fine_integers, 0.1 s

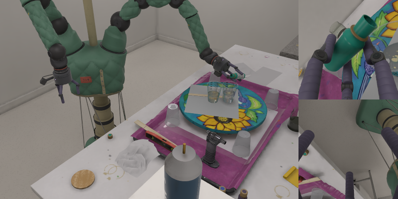R 440 -100 1044, 0 0 -100, -65 -76 0, 100. L 396 793 1067, 83 52 -22, 48 -85 -23, 43. Camera 1641 244 1804, -83 5 -56, 8 100 -3
43979,-9951,104417,-29466,10839,80,10024,39593,79320,106661,-21045,-3486,-15761,4331

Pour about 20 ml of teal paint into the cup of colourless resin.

43963,-9935,104438,-29478,10821,80,10025,39798,78931,106240,-21665,-5319,-16946,3760
